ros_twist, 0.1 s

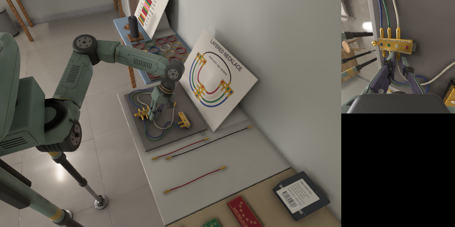R 574 117 848, -44 -1 -90, 90 3 -44, 14. Base. Camera 441 -497 1593, 21 61 -77, 94 -35 -2

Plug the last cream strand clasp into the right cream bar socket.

twist: {linear: {x: 0.086, y: 0.027, z: 0.089}, angular: {x: -0.04, y: -0.31, z: -0.35}}
gripper: {position: 0.018}
cmd_vel: {linear: {x: 0.000, y: 0.000}, angular: {z: 0.00}}
